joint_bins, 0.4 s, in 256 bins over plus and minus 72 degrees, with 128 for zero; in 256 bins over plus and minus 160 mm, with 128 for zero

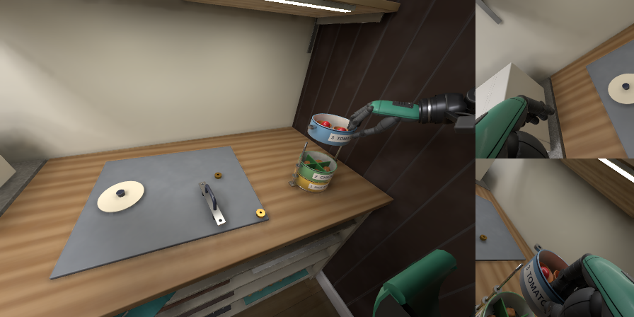R joints 134 110 -103 92 124 -66 -53, 433 -532 245, 40 16 -90, 75 50 42, 0, tips 16 41 123, 22 54 124, 5 52 124, -12 56 121, -28 52 109. L joints 102 85 -55 124 84 -97 46, 418 331 313, 0 0 -100, -98 -17 0, 96, tips 15 12 123, 21 -106 124, 4 -106 125, -13 -107 122, -28 -104 102. Torso joints 225. Base. Camera 150 -34 460, 74 -32 -59, -36 -93 5

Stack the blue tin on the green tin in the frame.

125 131 125 131 127 132 127 1 128 128 128 128 128 128 128 128 128 128 128 128 128 128 128 128 128 128 128 128 128 128 255 128 128 128 128 128 128 128 128 128 128 128 128 128 128 128 128 128 128 128
